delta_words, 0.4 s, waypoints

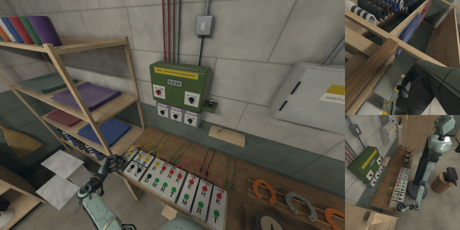R -356 759 459, 77 16 61, -62 1 78, 0, tips 23 42 129, 25 67 132, 8 54 76, -14 52 68. Base. Head -62 38. Camera 839, 0 62 79, 100 0 0

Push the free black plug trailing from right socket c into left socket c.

R down 7t503526483i506474480m500500501r500500500 B500500500
